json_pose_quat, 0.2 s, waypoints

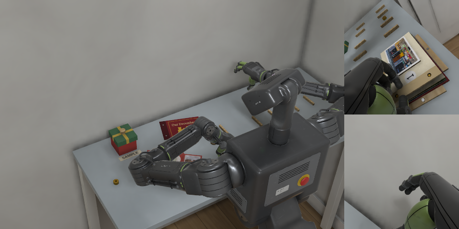R 568 -292 992, 56 -8 -82, 83 12 55, 78, tips 15 0 125, 24 93 126, 7 94 125, -10 40 66, -22 39 60. L 337 -66 827, -5 0 -100, 1 100 0, 6, tips 18 -32 107, 18 -60 108, 6 -45 62, -10 -43 56, -22 -41 51. Base. Camera -788 829 2250, 67 -38 -64, -50 -87 0
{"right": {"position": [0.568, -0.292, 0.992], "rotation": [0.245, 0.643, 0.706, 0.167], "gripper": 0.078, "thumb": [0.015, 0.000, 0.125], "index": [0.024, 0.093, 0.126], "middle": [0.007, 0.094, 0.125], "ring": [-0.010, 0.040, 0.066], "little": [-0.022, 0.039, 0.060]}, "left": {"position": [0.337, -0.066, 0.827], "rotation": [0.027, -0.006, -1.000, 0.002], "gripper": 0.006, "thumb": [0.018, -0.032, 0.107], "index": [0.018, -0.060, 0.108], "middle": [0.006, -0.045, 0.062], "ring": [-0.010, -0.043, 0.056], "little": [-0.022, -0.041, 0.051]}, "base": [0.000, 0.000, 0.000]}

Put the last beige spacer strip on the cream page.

{"right": {"gripper": 0.079, "index": [0.023, 0.093, 0.126], "middle": [0.006, 0.094, 0.125], "little": [-0.021, 0.039, 0.060]}, "left": {"position": [0.338, -0.066, 0.826], "rotation": [0.027, -0.010, -1.000, 0.002], "gripper": 0.000, "thumb": [0.018, -0.035, 0.105], "index": [0.019, -0.055, 0.106], "little": [-0.021, -0.041, 0.051]}}
